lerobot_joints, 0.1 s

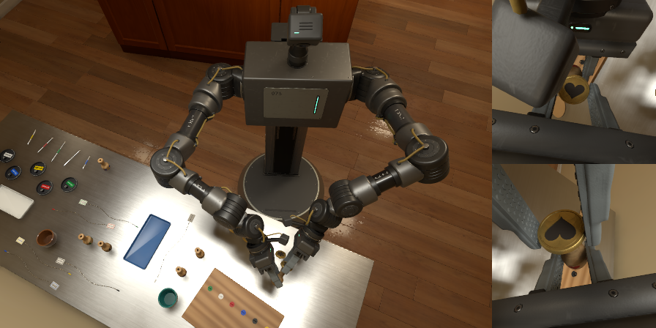R joints 92 24 -94 89 -42 -20 -135, 703 -37 186, 60 47 -65, 72 3 70, 30. L joints 110 16 -116 97 -29 -18 -120, 666 -13 223, 61 -49 -62, -67 11 -74, 39. Torso joints 767. Base. Camera 873 -80 1275, -46 -7 -88, -7 100 -4
{"right_j1.pos": 92.4, "right_j2.pos": 23.5, "right_j3.pos": -93.8, "right_j4.pos": 89.4, "right_j5.pos": -41.6, "right_j6.pos": -19.5, "right_j7.pos": -134.9, "right_grip.pos": 28, "left_j1.pos": 110.1, "left_j2.pos": 15.8, "left_j3.pos": -115.8, "left_j4.pos": 97.2, "left_j5.pos": -29.5, "left_j6.pos": -18.4, "left_j7.pos": -119.9, "left_grip.pos": 35, "t1.pos": 767.0, "forward.pos": 0.0, "left.pos": 0.0, "turn_left.pos": 0.0}

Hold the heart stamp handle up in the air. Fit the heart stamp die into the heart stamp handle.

{"right_j1.pos": 92.6, "right_j2.pos": 23.7, "right_j3.pos": -93.4, "right_j4.pos": 90.6, "right_j5.pos": -41.4, "right_j6.pos": -19.4, "right_j7.pos": -134.7, "right_grip.pos": 0, "left_j1.pos": 110.4, "left_j2.pos": 16.0, "left_j3.pos": -115.7, "left_j4.pos": 98.0, "left_j5.pos": -29.8, "left_j6.pos": -19.1, "left_j7.pos": -119.6, "left_grip.pos": 0, "t1.pos": 767.1, "forward.pos": 0.0, "left.pos": 0.0, "turn_left.pos": 0.0}
